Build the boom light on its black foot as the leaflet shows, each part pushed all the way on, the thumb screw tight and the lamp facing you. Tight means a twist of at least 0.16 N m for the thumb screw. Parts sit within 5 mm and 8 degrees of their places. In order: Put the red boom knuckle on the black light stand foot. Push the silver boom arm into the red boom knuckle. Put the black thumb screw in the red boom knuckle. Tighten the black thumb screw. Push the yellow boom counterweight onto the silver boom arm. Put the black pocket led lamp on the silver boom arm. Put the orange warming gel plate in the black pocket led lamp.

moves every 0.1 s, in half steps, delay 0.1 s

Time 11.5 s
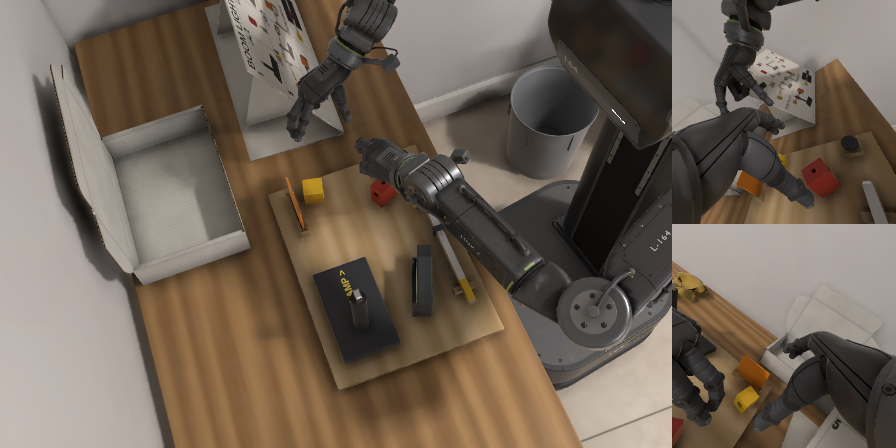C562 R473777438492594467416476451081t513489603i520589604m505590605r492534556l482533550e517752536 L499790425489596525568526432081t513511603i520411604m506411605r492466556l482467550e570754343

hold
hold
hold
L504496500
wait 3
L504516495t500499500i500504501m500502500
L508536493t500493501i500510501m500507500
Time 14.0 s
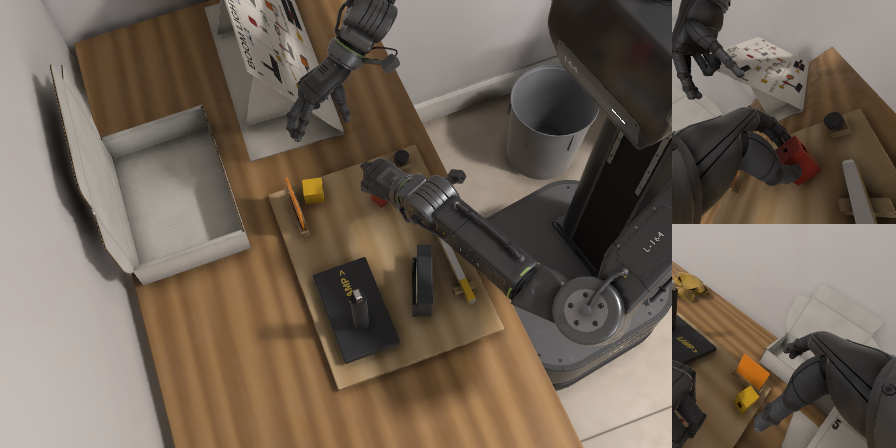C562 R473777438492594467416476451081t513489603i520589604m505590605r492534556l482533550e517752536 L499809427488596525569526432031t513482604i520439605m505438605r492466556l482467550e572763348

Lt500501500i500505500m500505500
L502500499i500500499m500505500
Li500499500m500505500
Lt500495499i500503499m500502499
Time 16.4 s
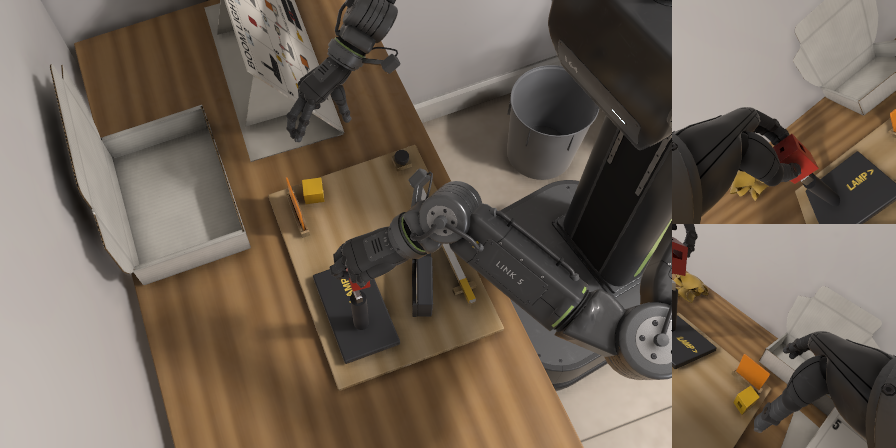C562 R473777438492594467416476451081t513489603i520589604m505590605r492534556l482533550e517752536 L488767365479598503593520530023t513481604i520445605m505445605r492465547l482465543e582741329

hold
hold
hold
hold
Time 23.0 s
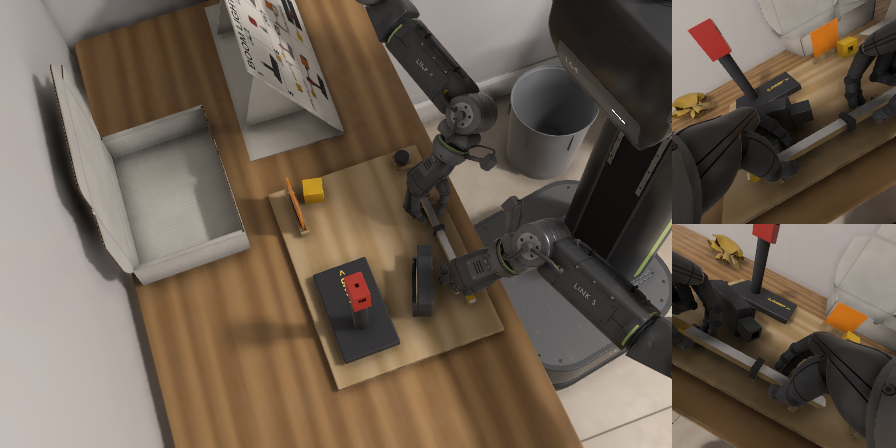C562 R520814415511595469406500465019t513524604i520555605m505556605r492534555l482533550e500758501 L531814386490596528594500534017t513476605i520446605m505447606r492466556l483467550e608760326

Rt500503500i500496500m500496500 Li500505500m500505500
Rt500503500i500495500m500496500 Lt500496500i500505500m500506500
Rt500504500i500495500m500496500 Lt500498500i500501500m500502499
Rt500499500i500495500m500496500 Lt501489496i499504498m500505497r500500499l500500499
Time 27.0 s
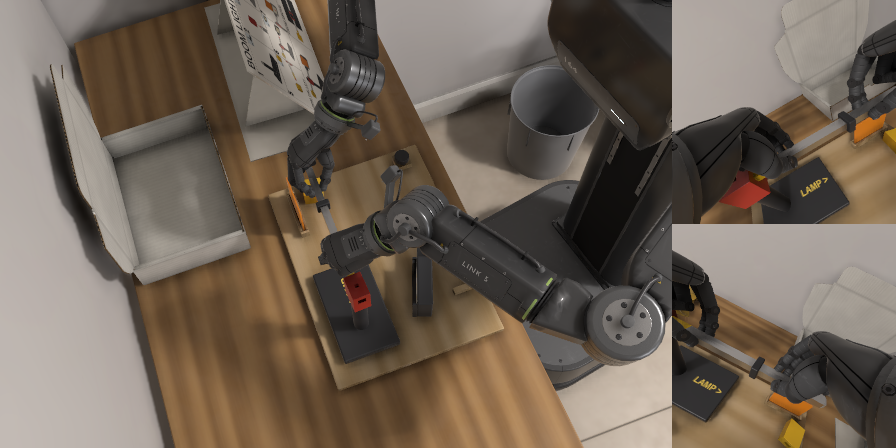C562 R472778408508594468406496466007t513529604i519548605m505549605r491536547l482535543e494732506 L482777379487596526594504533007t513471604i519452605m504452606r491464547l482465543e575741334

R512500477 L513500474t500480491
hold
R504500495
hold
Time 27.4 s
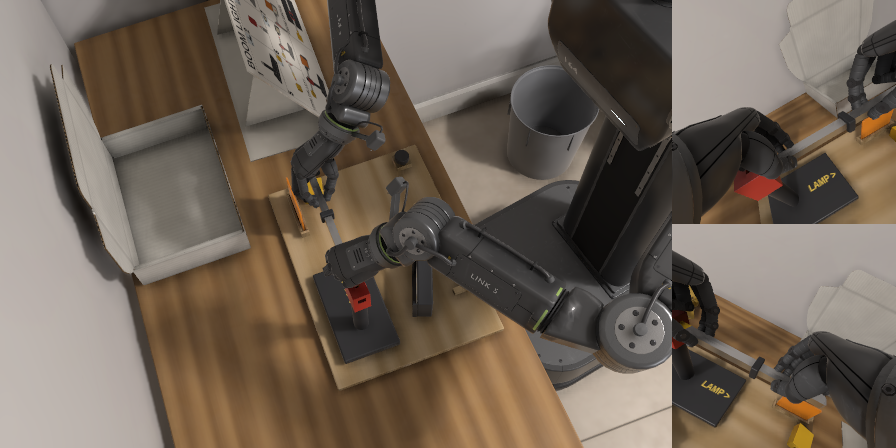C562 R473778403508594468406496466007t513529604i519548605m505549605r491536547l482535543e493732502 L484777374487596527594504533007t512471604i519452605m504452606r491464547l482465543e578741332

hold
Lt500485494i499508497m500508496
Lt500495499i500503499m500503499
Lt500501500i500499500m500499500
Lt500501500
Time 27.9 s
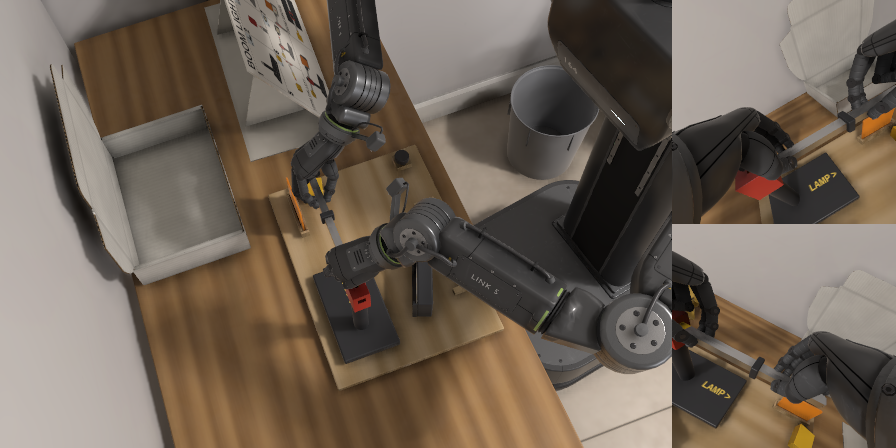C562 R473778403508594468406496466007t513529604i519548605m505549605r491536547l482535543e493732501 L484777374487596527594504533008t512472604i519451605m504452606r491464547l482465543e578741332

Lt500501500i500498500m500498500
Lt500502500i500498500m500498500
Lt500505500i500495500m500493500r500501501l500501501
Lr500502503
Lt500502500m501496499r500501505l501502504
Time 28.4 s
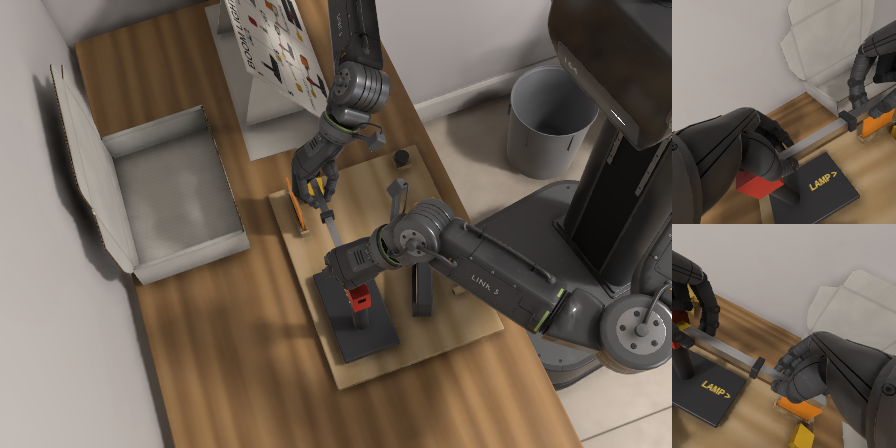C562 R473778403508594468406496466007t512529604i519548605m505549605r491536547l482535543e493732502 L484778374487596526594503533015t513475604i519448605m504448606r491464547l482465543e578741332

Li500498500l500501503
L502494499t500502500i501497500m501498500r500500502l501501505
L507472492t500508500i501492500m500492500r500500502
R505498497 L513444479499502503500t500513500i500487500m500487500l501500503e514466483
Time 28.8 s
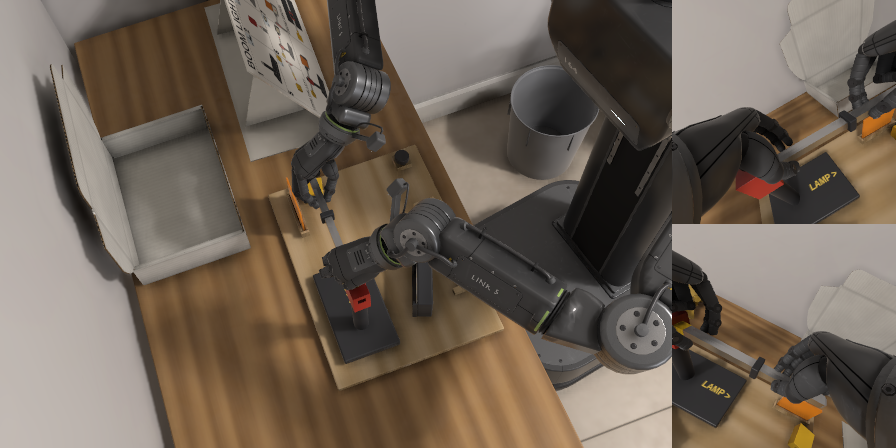C562 R473778403508594468406496466007t512529604i519548605m505549605r491536547l482535543e493732502 L484778374487596527594503533022t513478604i520444605m505443605r491466552l482467547e578741332

R512498477e493496472 L536424454497508506500t500513500i500487500m500487500r500500502e543460467
R521498452e491496448 L558422428494514510500r500500502l500500501e576462451
R529498429 L584448405493520516500e615482443
R535498416 L599482390490524519500e638492443
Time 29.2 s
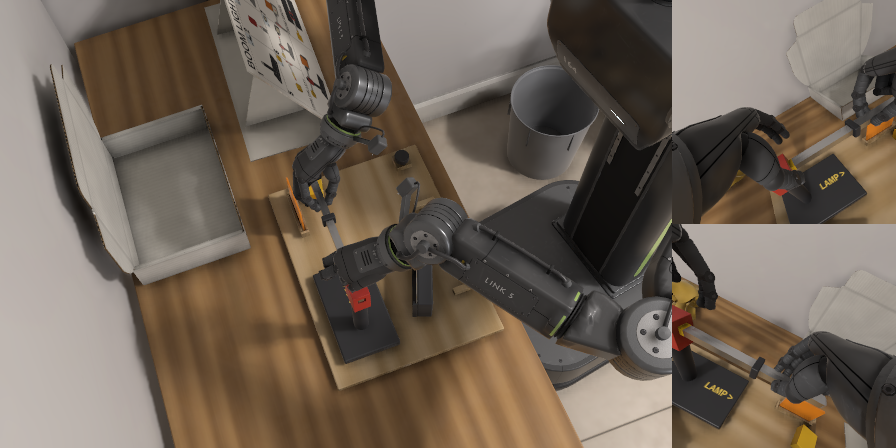C562 R474778401508594468406496466007t512529604i519548605m505549605r491536547l482535543e492732499 L488768368485596525595506530049t513491604i520430605m505429605r491466554l482467550e583736327

R535498411501500502500 L606520386491526521500
R536498413 L605550388492526523500
R530496423t501520492 L600574396492526523500
R527498437 L595588403494524522500
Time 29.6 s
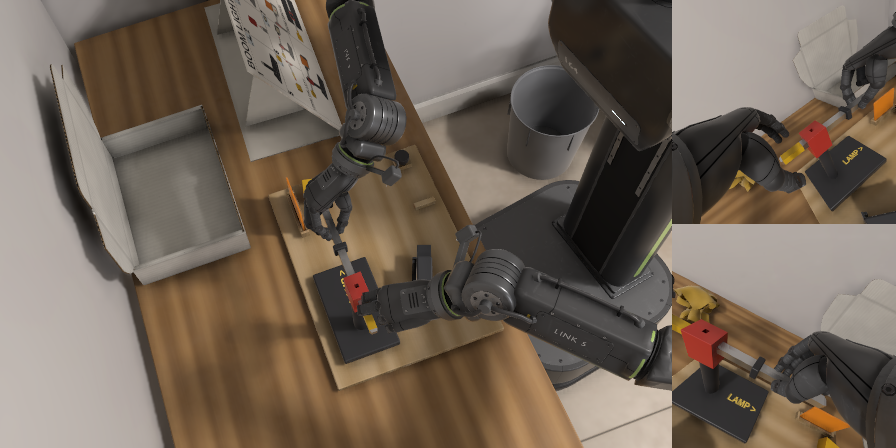C562 R479778387508595468406496466007t512529604i519548605m505549605r491536547l482535543e491733485 L503768351478595523597518517052t513493604i520429605m505428605r491466555l482467550e606736319

R521498452 L580588418494518517500
R517500461 L564580434496512514500
R511500475 L541556459
R507500487 L522530478498504505500
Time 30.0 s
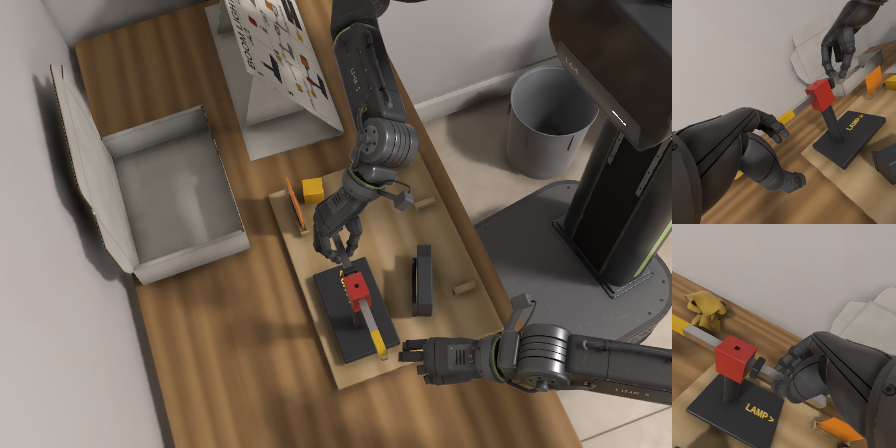C562 R483778378507595469406496466007t512529604i519548605m505549605r491536547l482535543e492734475 L516782337471593523596529505052t513493604i520429605m505428605r491466555l482467550e624738318

hold
hold
hold
hold
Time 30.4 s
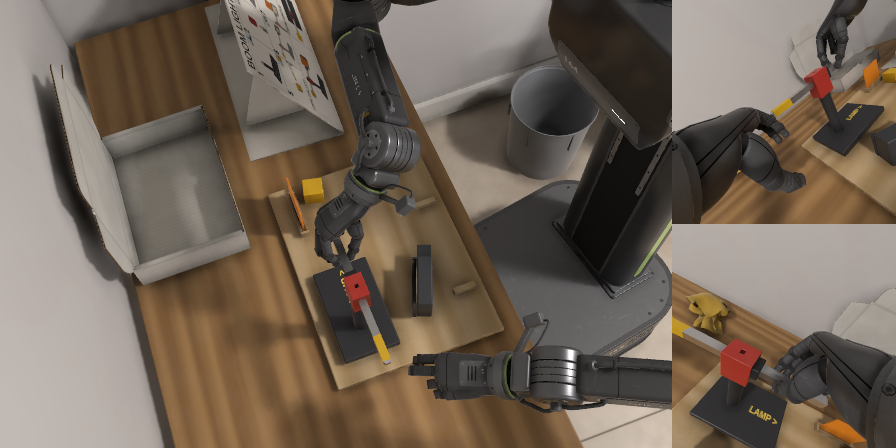C562 R483778376507595468406496467006t511529604i519548605m505549605r491536547l482535543e492734474 L518786334469592523595531503052t513493604i520429605m505428605r491466555l482467550e627739318

Rt502515495i499491497m500493497
Rt501505498i500497499m500498499
Rt500499500i500501500m500501500
Rt500499500i500501500
Rt501499500i500502500m500502500
Rt501498500i500502500m500502500
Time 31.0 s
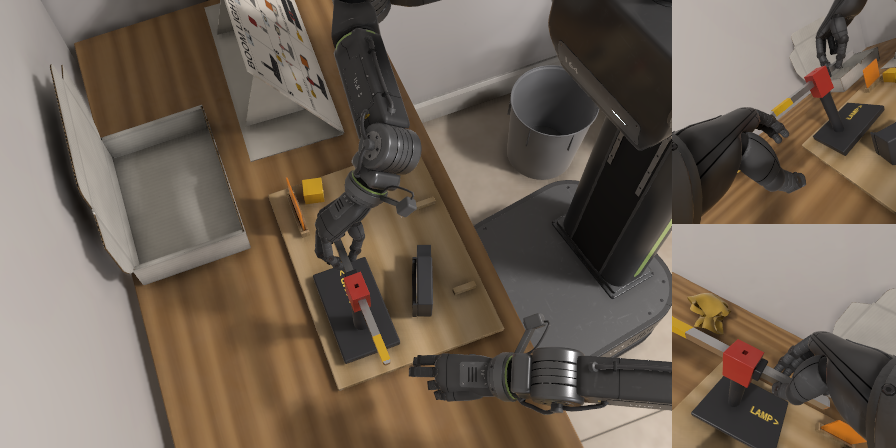C562 R484778376507595468406496466010t510527604i519550605m505550605r491536547l482535543e492734473 L519786334469592523595531503052t513493604i520429605m505428605r491466555l482467550e627739318

Rt501496500i500505500m500505500r500499501l500500501
Rt501496500l501498502
Rt501497500i501504500r500499505l500498504
Rt501499500r500499504l500499503
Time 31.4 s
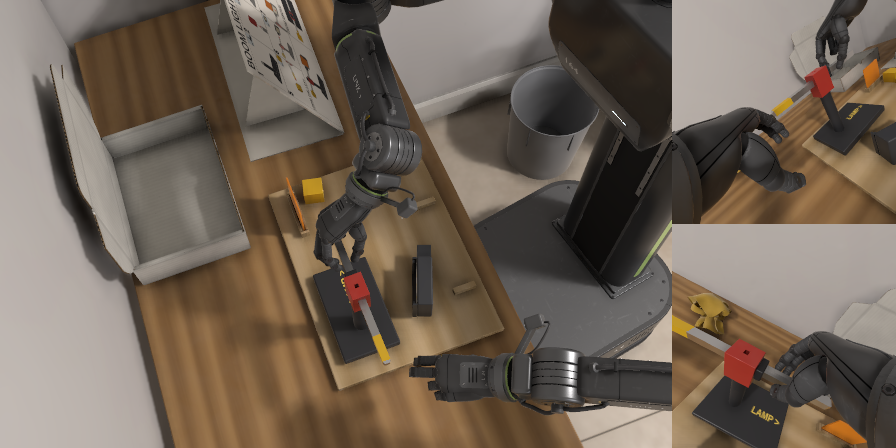C562 R484778375507595468406496466018t511524604i519554605m505554605r491535548l482534544e492734473 L519786334469592523595531503052t513493604i520429605m505428605r491466555l482467550e627739318

R501494506t501497500i501503500m500503500l500500502
R503470517500496500500t501492500i500508500m501509500r500499503l501500501e496478514
R505446534503490501500t501489501i500511500m501511501l501500501e493462532
R526440570505474502500r500499502l500500501e491458574
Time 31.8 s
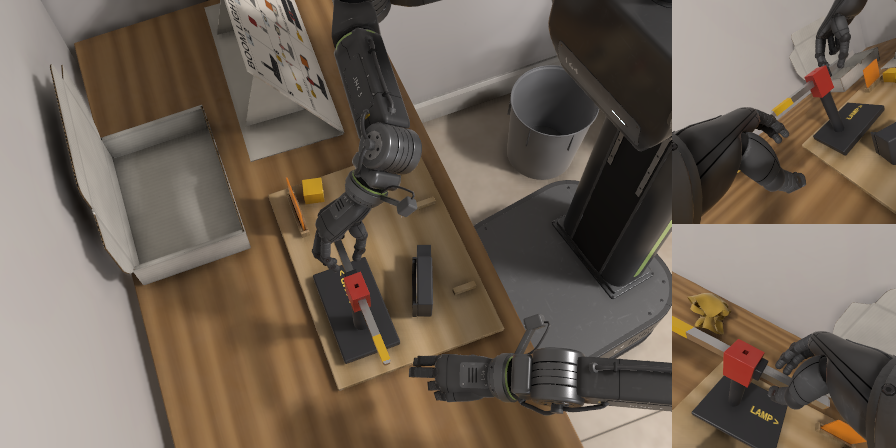C562 R484777376507595468406496466026t512520604i520559605m505559605r491534552l482533547e492733474 L519786334469592523595531503052t513493604i520429605m505428605r491466555l482467550e627739318

R547452604509458504500m500504500r500500502l500500501e494464604
R567478632513442507500l500500501 L500498504
R576504643516430507500l501500501
R577522645517422509500l501500501
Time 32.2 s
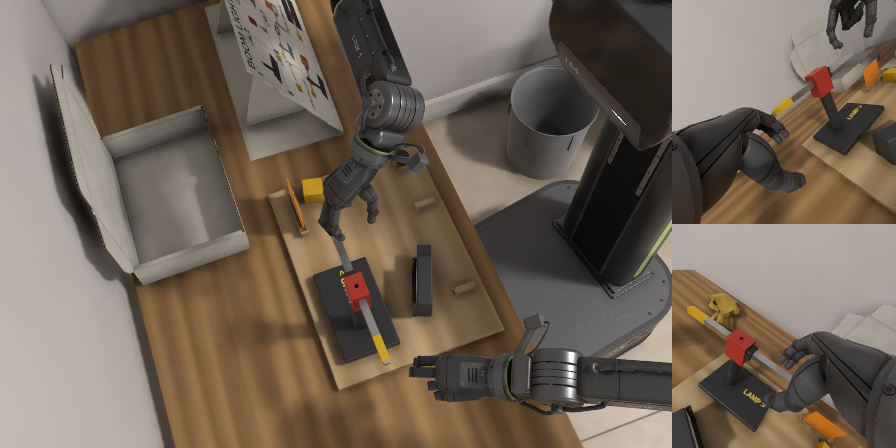C562 R489769389510596474414495449043t513511605i520567605m506567605r491533555l482533548e491727488 L519786334469592524595531503052t513493604i520429605m505428605r491466555l482467550e627739318

R573536642518418511500l500500501
R567550639517416514500l500500501
R559560639515414515500e555498634
R549572640512414516500
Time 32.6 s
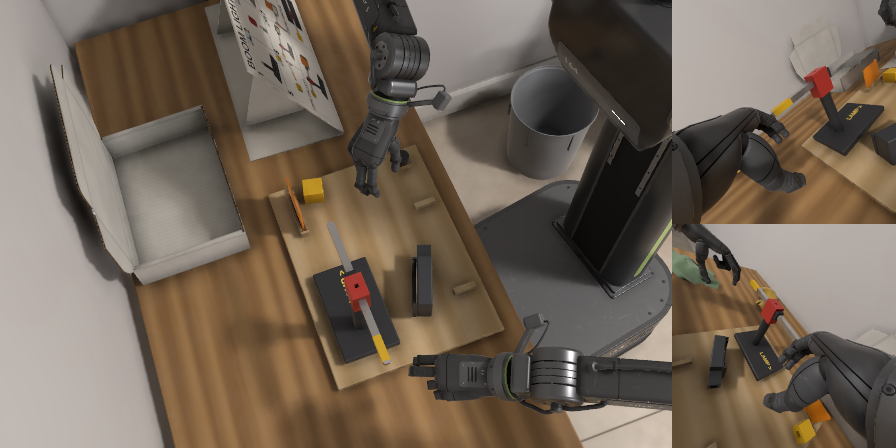C562 R501774412512599488443497418043t513511605i520567605m505567605r491533555l482533549e495728511 L519786334469592523595531503052t513493604i520429605m505428605r491466555l482467550e627739318

R539584639509416516500
R527602629507422517500
R515616613504432516500
R508620583502448512500
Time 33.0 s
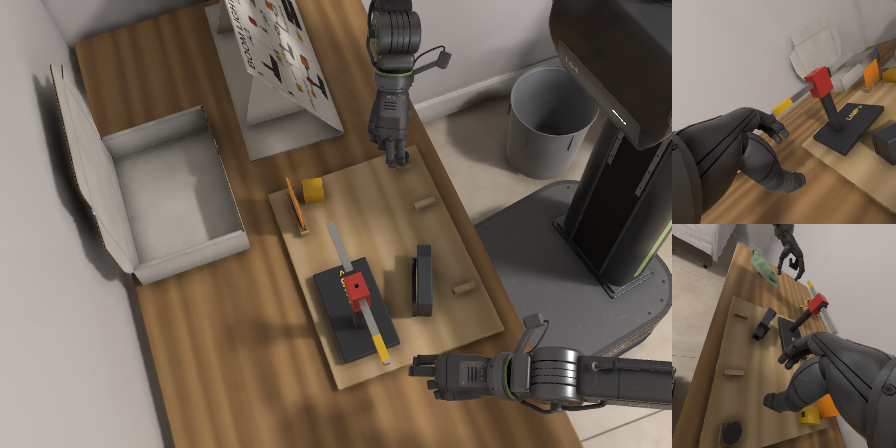C562 R507787434506600498485499401043t513511605i520567605m505567605r491533555l482533550e506729531 L519786334469592523595531503052t513493604i520429605m505428605r491466555l482467550e627739318

R502612552502464508500
R501580527
hold
R502516503
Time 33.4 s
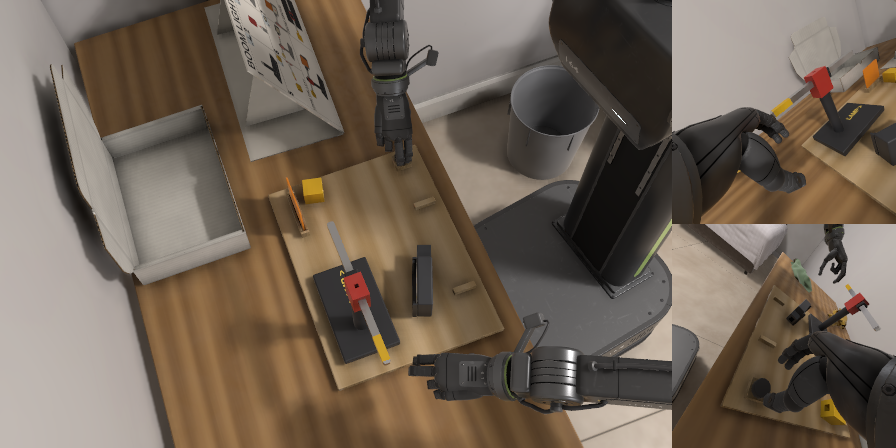C562 R507805444501600500509500400043t513511605i520567605m505567605r491533555l482533550e510732535 L518786334469592523595531503052t513493604i520429605m505428605r491466555l482467550e627739318

hold
hold
hold
R501512502t500501499
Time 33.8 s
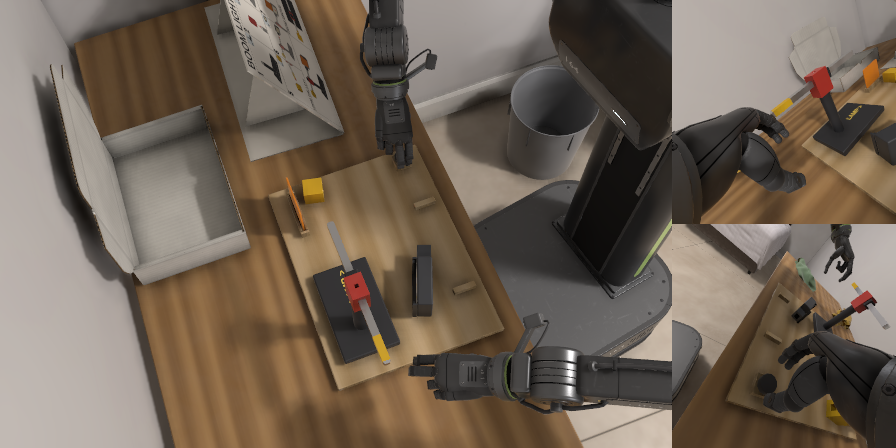C562 R507807445500600500511500401043t513511605i520567605m505567605r491533555l482533550e510733535 L518786334469592523595531503052t513493604i520429605m505428605r491466555l482467550e627739318

R501526502t500506499i500497500m500498500
R502536503t500502500i500498500
R502538503498502501500t500504500i500495500m500495500
R502528503t500504500i500495500m500495500
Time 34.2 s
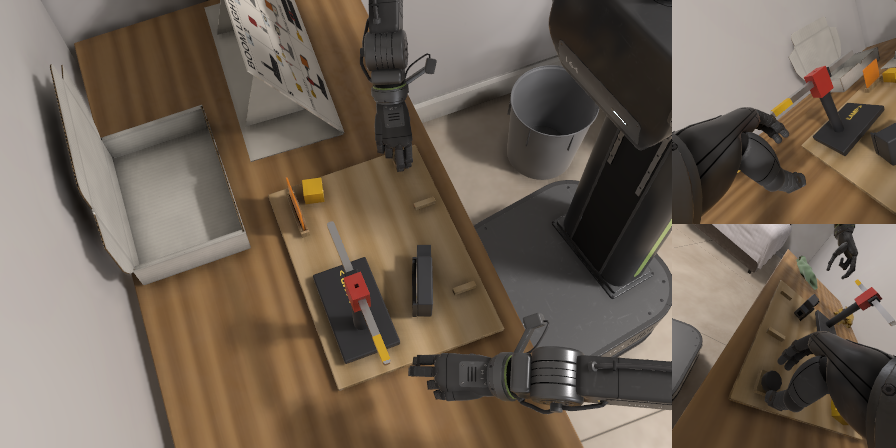C562 R507811445500600500510500401038t513515604i520565605m505565605r491533555l482533550e509734534 L518786334469592523595531503052t513493604i520429605m505428605r491466555l482467550e627739318

Ri500495500m500495500
Rt500504500i500495500m500495500
Rt500503500i500495500m500495500
Rt500503500i500495500m500495500
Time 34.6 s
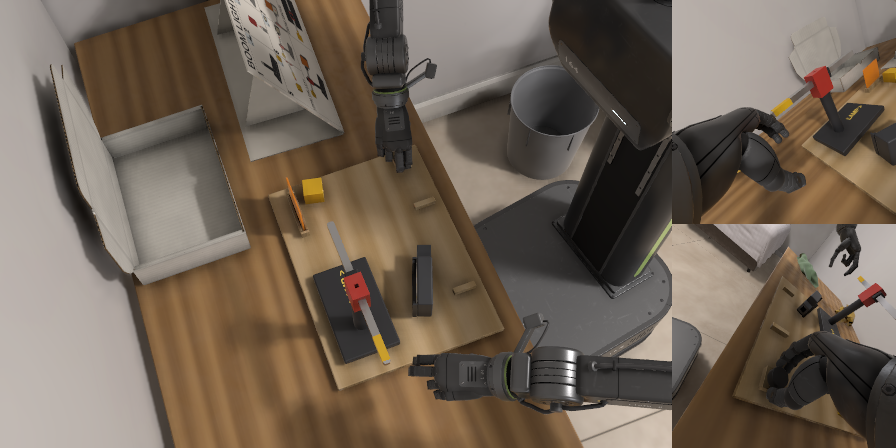C562 R507814445500600500510500400027t513519604i520559605m505559605r491533555l482533550e509735534 L518786334469592523595531503052t513493604i520429605m505428605r491466555l482467550e627739318

Rt500504500i500495500m500495500
Rt500499500i500499500m500495500
Rt500506499i500497499m500498499
R503496501t501515496i499493498m500494497r500501498l500500498
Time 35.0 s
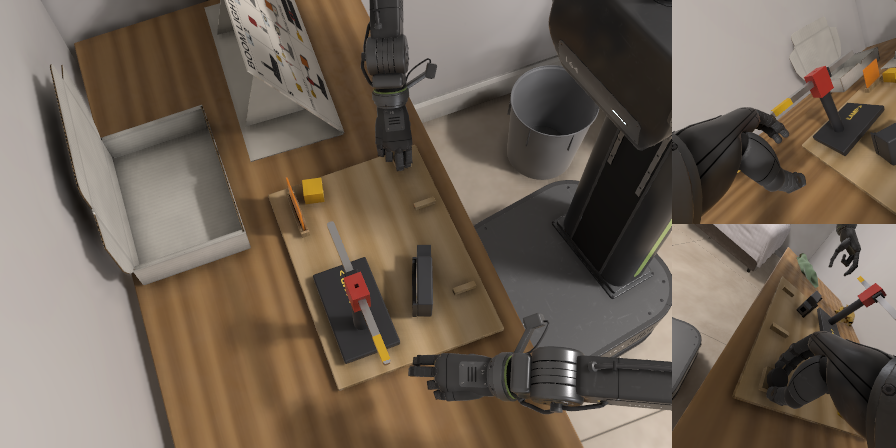C562 R507813445500600500510500400023t513519605i520556606m505555606r491533555l482533550e509735534 L518786334469592523595531503052t513493604i520429605m505428605r491466555l482467550e627739318

R503480501t501517496i499492498r500500497l501500498
R501456497
R497430483500498500500t501516496i499491498m499493498r500500498l501501498
R494410464500494500500m499492497r500500498e485472485
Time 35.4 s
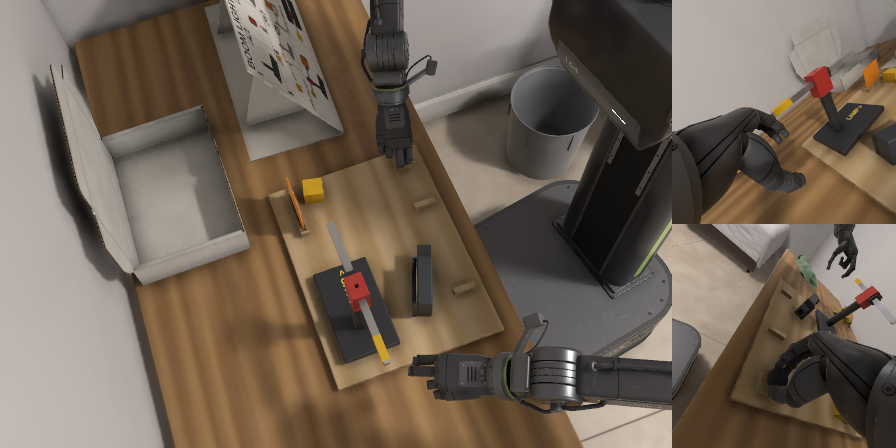C562 R507810445500600500510500400021t513522604i520555606m506555605r492533553l482533548e509735534 L518786334469592523595531503052t513493604i520429605m505428605r491466555l482467550e627739318

R487398436500492500500i499491497r500500498l500500498
R481394412500490500500
R476396392500488500500t501517495r500500498l500500498
R475400381500486500500
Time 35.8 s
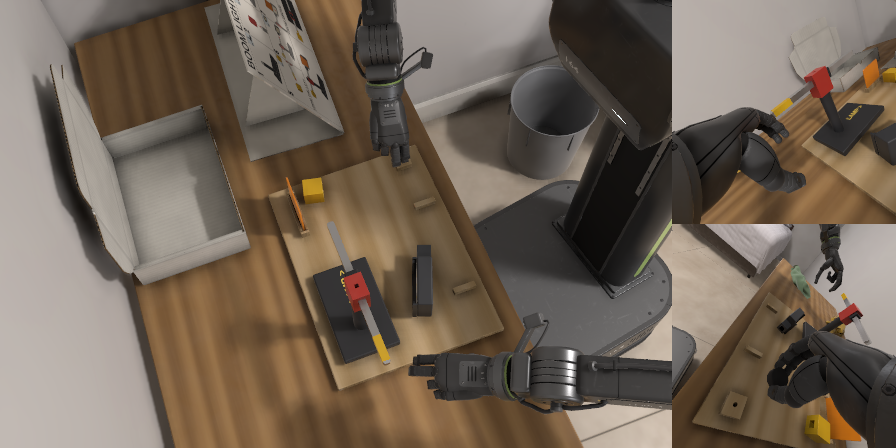C562 R505794435500600500514500401020t513522604i520555605m505554605r492533551l482533545e506730530 L518786334469592523595531503052t513493604i520429605m505428605r491466555l482467550e627739318

R475406374500486500500i498491497m500492497r500501498l500501498
R476412371500486500500t502520494i498489497m500491497
R474416368498484501500t503522493m500490496e456466369
R473420366498484501500i498488497r500501499l500501499
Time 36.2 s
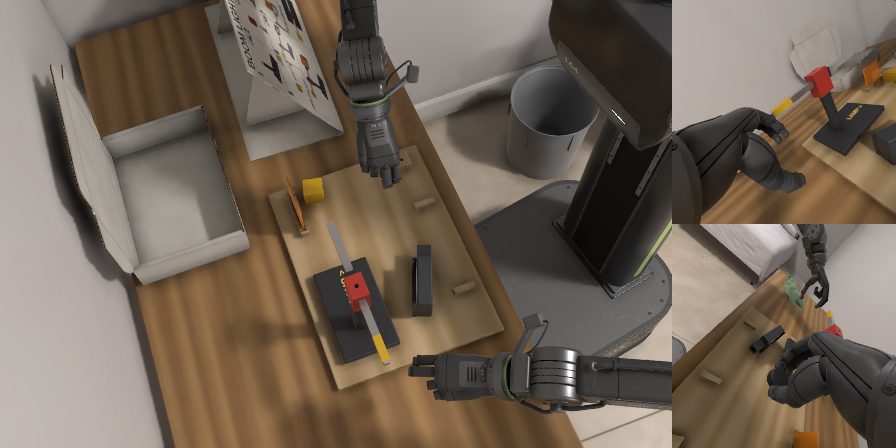C562 R500780415500600501522501402020t513522604i520555605m505554605r492534548l482534543e496726513 L518786334469592523595531503052t513493604i520429605m505428605r491466555l482467550e627739318

R472422364498484501500i498488496
R471428363498486501500
R470432361498486501500
R469440359498486501500t502522492r500501499
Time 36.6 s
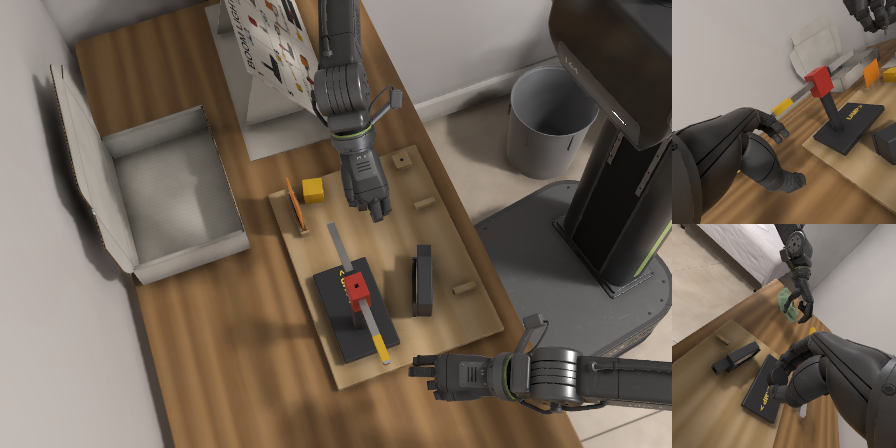C562 R495768393500600501530501405020t513522605i519555605m505554605r492535548l482535543e491721491 L518786334469592523595531503052t513493604i520429605m505428605r491466555l482467550e627739318

R469454355498488501500
R469472359498490501500e534498336
R476506387497492502500
R485534424
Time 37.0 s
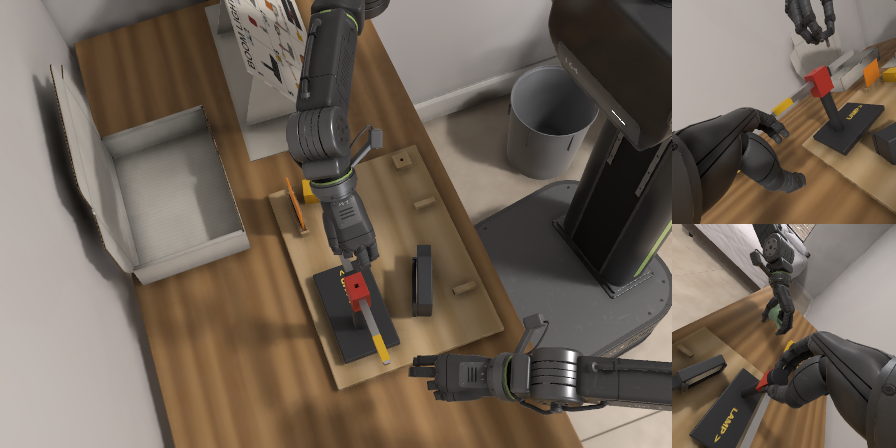C562 R490761370501600501537500407020t513522604i520555605m505554605r492536547l482535542e493720466 L519786334469592523595531503052t513493604i520429605m505428605r491466555l482467550e627739318

R493540463497498504500
R495526487
hold
hold
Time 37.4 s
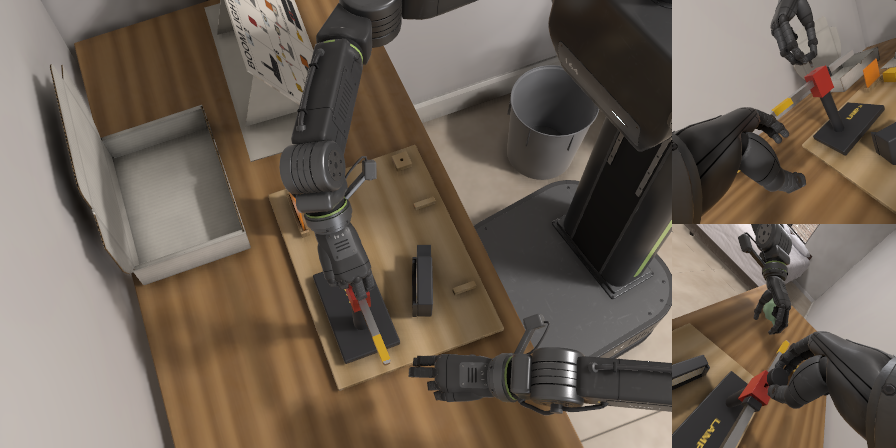C562 R489766363500600500539500408020t513522604i520555605m505554605r492536547l482535542e497723455 L519786334469592523595531503052t513493604i520429605m505428605r491466555l482467550e627739318

hold
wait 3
R498500505
R499500507
hold
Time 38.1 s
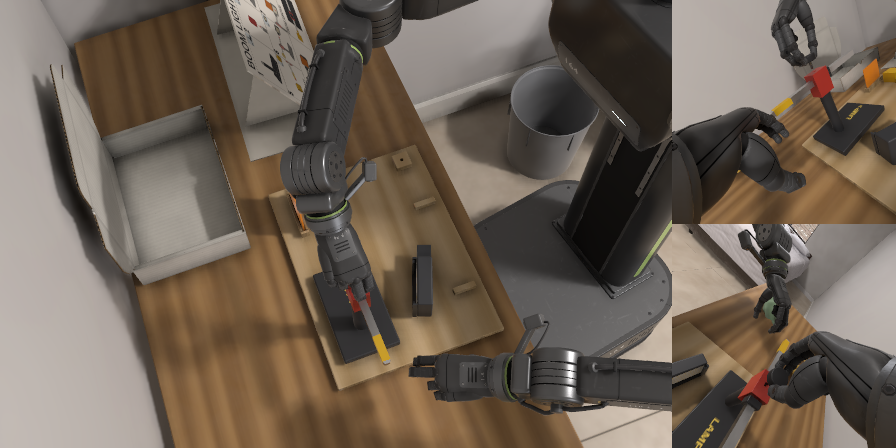C562 R488766363500600500538500408020t513522604i520555605m505554605r492536547l482535542e497723455 L519786334469592523595531503052t513493604i520429605m505428605r491466555l482467550e627739318

hold
R500498504
hold
hold
R499500503501500497500
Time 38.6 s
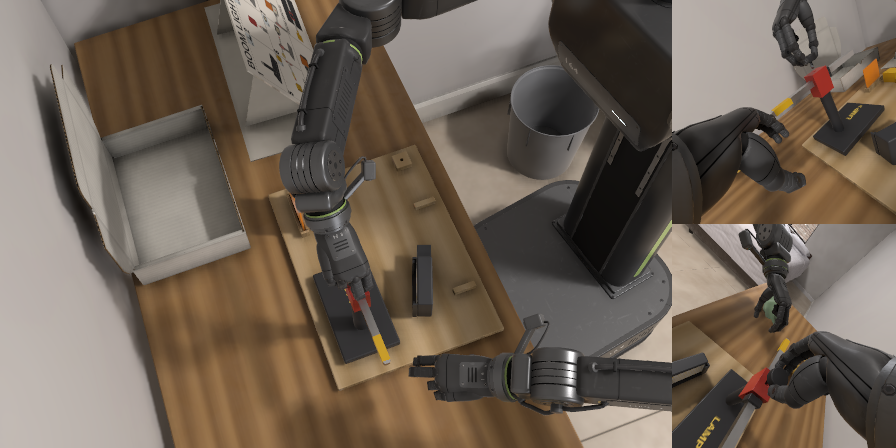C562 R488766363500600500538500408020t513522604i520555605m505554605r492536547l482535542e497723455 L519786334469592523595531503052t513493604i520429605m505428605r491466555l482467550e627739318

R499502503504500495500
R499504503
R502508503
R502514503
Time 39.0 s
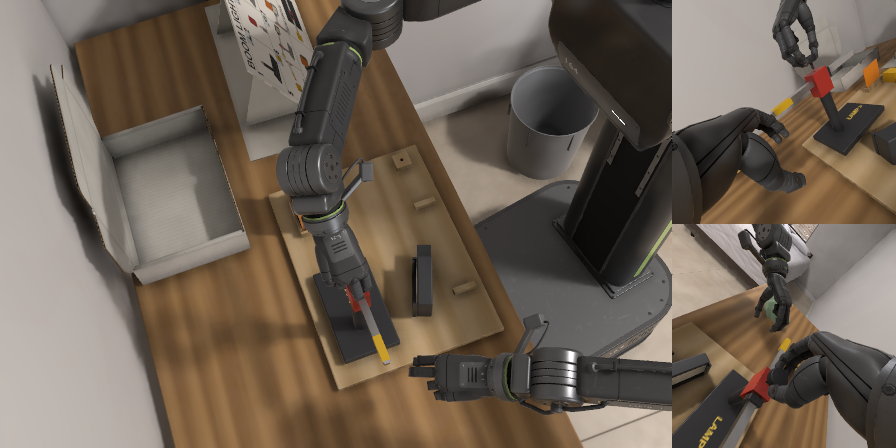C562 R488767363502600502538501408020t513522604i520555605m505554605r492536547l482535542e497724454 L519786334469592523595531503052t513493604i520429605m505428605r491466555l482467550e627739318

R502518503
R500516504
hold
hold
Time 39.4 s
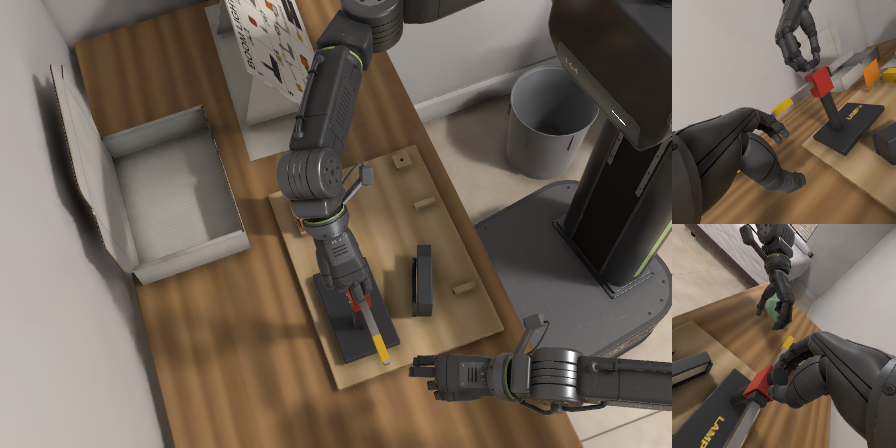C562 R488770363502600502538501408020t513522604i520555605m505554605r492536547l482535542e497725454 L519786334469592523595531503052t513493604i520429605m505428605r491466555l482467550e627739318

hold
R500498504497542504500t502524491i499487495m499489495
R501498506496586505500t502525491i498486495m499488495e483446544
R504498507496620505500
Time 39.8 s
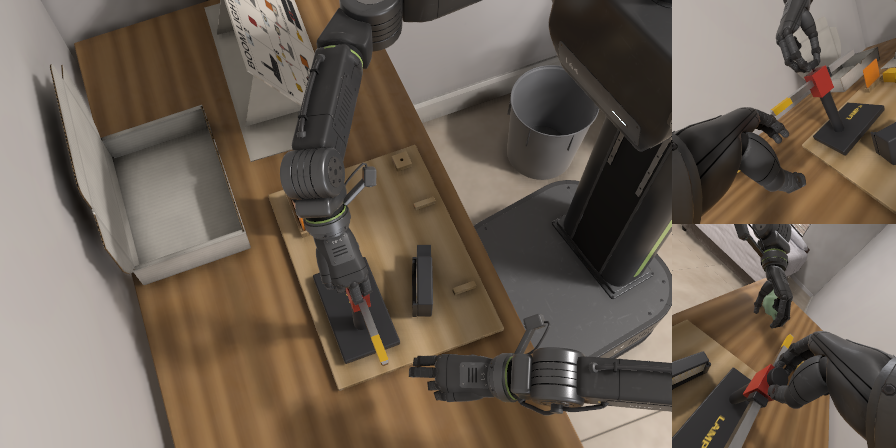C562 R488770363501600502529502404019t513522604i520555605m505554605r492536547l482535542e497725455 L519786334469592523595531503052t513493604i520429605m505428605r491466555l482467550e627739318

R506498506495632503500
R506498503496640500500
R505498502495648498500e535428448
R501498502496656500500
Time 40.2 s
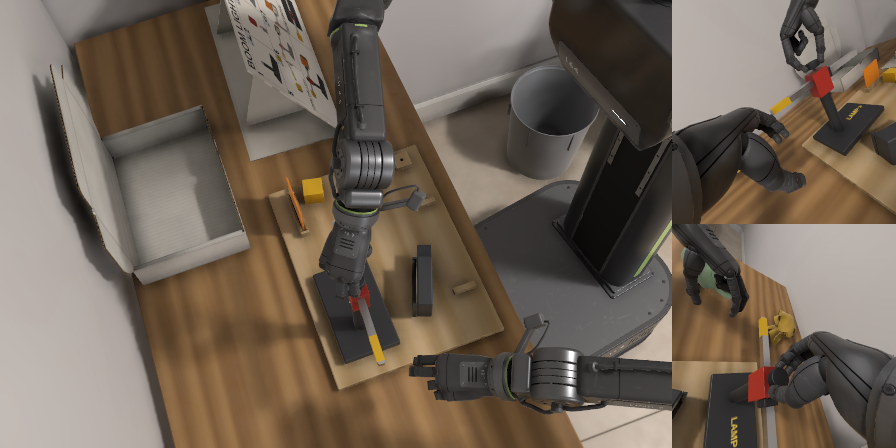C562 R488770363500600502459501409019t512522604i519555605m504554605r492536547l482535542e496711459 L519786334469592523595531503052t513493604i520429605m505428605r491466555l482467550e627739318

R501498502497662502500e559472400
R500498500497664504500
R501500502501664502500e594494369
R502500503501644502500t502515496i499492498m501493497e610484369
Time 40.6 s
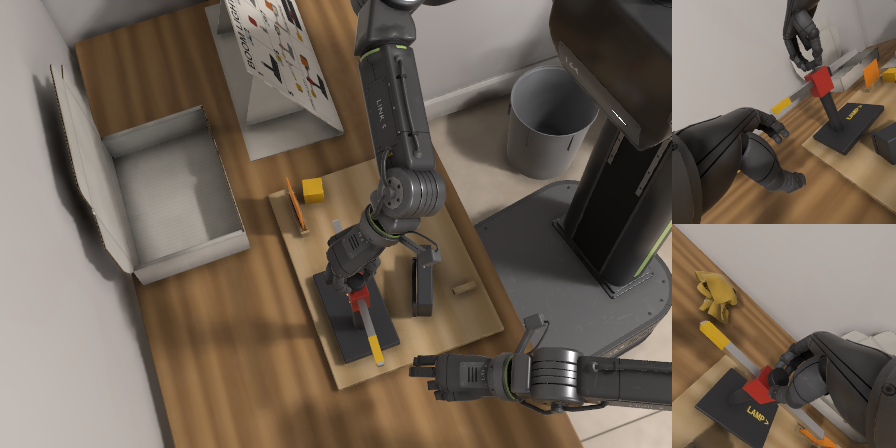C562 R488770363501600499404501472019t512522604i519555605m504554605r492536547l482535542e504705446 L519786334469592523595531503052t513493604i520429605m505428605r491466555l482467550e627739318

R504496503501602502500t500502500i500499500m500499500e595480403
R503496501499560503500t500499500i500501500m500501500
R503496501499530503500i500502500m499502500e539498464
R502498503501494502500t501499500i500503500m500502500
